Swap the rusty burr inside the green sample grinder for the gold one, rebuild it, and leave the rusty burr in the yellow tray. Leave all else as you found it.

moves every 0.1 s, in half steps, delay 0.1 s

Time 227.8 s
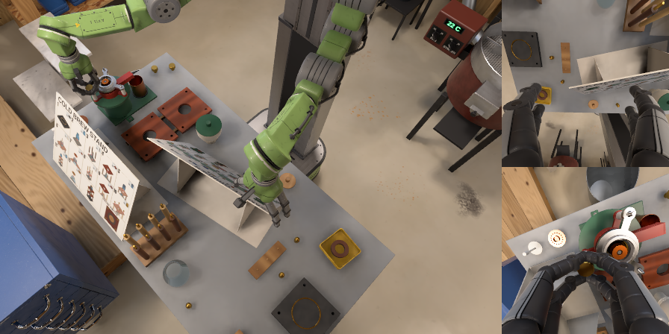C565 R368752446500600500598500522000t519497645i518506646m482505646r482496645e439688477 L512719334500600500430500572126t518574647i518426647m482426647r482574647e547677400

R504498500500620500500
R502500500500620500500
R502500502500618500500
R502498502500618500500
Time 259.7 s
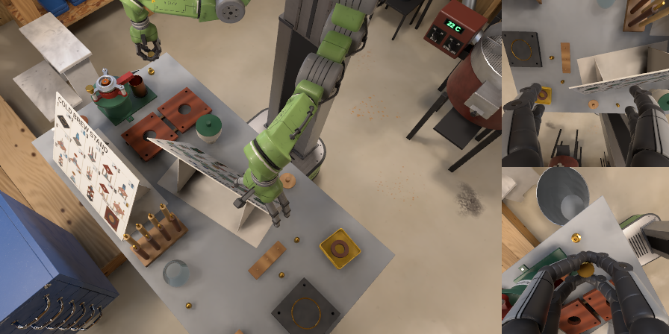C565 R409762493500600500592500538000t519497646i518506647m482504645r482496645e485709501 L512719334500600500430500572126t518574647i518426647m482426647r482574647e547677399

R444442462500390500500
R444442462498390500500
R444440460498388500500
R444444460498390502500
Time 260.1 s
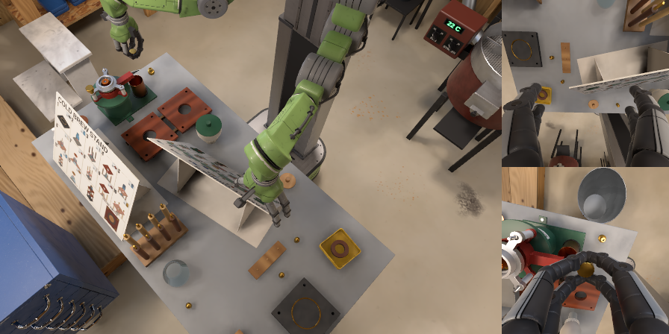C565 R398751486501600500544500590000t519497646i518506647m482504645r482496645e474703499 L512719334500600500430500572126t518574647i518426647m482426647r482574647e547677399

R440452458498390502500
R436462457500390502500
R434476455500392502500
R436488457500400502500
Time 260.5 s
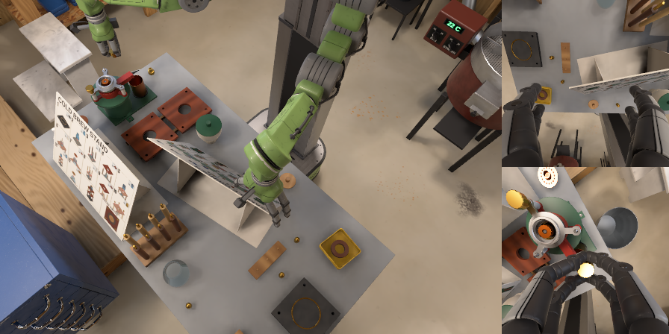C565 R383742475500600500456500590000t519497646i518506647m482504645r482496645e457691493 L512719334500600500430500572126t518574647i518426647m482426647r482574647e547677399

R453504467498428502500
R474518481498458502500
R493522493500480502500
R500518500500494502500
